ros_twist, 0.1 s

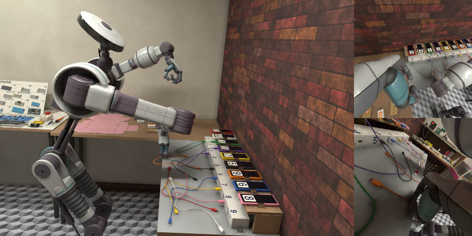R 439 183 0, 0 -4 -100, 1 -100 4, 0, tips 24 49 133, 28 66 135, 8 55 80. L 454 484 419, -34 -48 -81, -91 -6 42, 9, tips 24 -37 133, 26 -80 135, 9 -54 93. Base. Camera 435 -1366 707, 4 96 -28, 100 -2 6

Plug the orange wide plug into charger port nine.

right_twist: {linear: {x: 0.000, y: 0.000, z: 0.000}, angular: {x: 0.00, y: 0.00, z: 0.00}}
right_gripper: {position: 0.002}
right_thumb: {thumb_x: 0.000, thumb_y: -0.027, thumb_z: 0.008}
right_index: {index_x: -0.004, index_y: 0.033, index_z: 0.004}
right_middle: {middle_x: 0.000, middle_y: -0.009, middle_z: 0.035}
left_twist: {linear: {x: 0.000, y: 0.000, z: 0.000}, angular: {x: 0.00, y: 0.00, z: 0.00}}
left_gripper: {position: 0.009}
left_thumb: {thumb_x: 0.000, thumb_y: 0.000, thumb_z: 0.000}
left_index: {index_x: 0.000, index_y: 0.000, index_z: 0.000}
left_middle: {middle_x: 0.000, middle_y: 0.000, middle_z: 0.000}
cmd_vel: {linear: {x: 0.000, y: 0.000}, angular: {z: 0.00}}
